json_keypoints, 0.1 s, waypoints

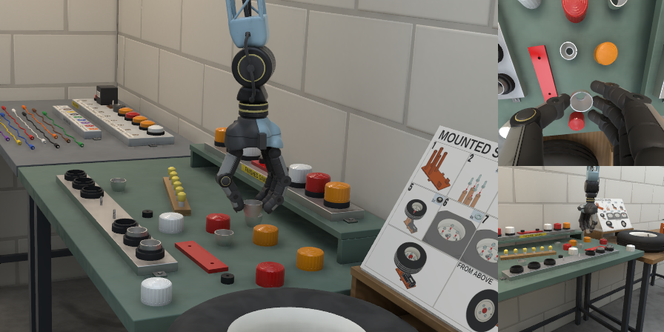R 599 -298 976, 3 -2 -100, 92 -39 3, 36, tips 0 -30 176, 30 25 178, 0 29 179, -30 25 177. Camera -478 -1518 1448, 64 73 -24, 76 -65 5
{"arm": {"points": [595.4, -294.9, 1095.8, 573.0, -286.8, 974.9, 624.5, -308.5, 976.8], "thumb": [0.0, -30.1, 176.1], "index": [30.3, 24.9, 177.6], "middle": [0.0, 29.0, 178.5], "ring": [-30.3, 24.9, 177.2]}}

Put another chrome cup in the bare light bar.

{"arm": {"points": [565.1, -248.1, 1095.6, 549.1, -241.6, 975.1, 586.2, -258.1, 976.1], "thumb": [0.0, -18.1, 173.1], "index": [30.3, 20.9, 176.6], "middle": [0.0, 20.3, 176.4], "ring": [-30.3, 21.9, 177.2]}}
